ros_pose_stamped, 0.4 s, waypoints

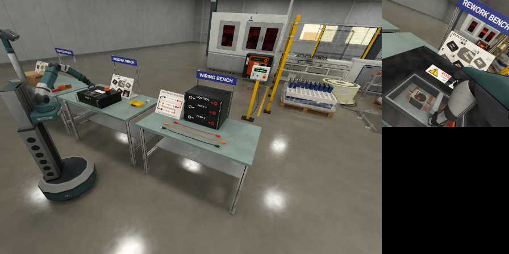R 424 569 986, -14 19 -97, 79 62 0, 55, tips 15 -1 124, 15 94 125, 6 43 74. Base. Camera 663 -1863 1804, 39 76 -53, 90 -42 6
pose: {position: {x: 0.4240, y: 0.5694, z: 0.9856}, orientation: {x: -0.434, y: -0.893, z: -0.053, w: 0.104}}
gripper: {position: 0.0550}
thumb: {thumb_x: 0.0149, thumb_y: -0.0013, thumb_z: 0.1242}
index: {index_x: 0.0147, index_y: 0.0943, index_z: 0.1253}
middle: {middle_x: 0.0064, middle_y: 0.0432, middle_z: 0.0738}
base: {forward: 0.0000, left: 0.0000, turn_left: 0.000}

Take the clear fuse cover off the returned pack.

pose: {position: {x: 0.4239, y: 0.5698, z: 0.9621}, orientation: {x: -0.435, y: -0.893, z: -0.053, w: 0.104}}
gripper: {position: 0.0363}
thumb: {thumb_x: 0.0149, thumb_y: 0.0124, thumb_z: 0.1242}
index: {index_x: 0.0147, index_y: 0.0816, index_z: 0.1253}
middle: {middle_x: 0.0064, middle_y: 0.0432, middle_z: 0.0739}
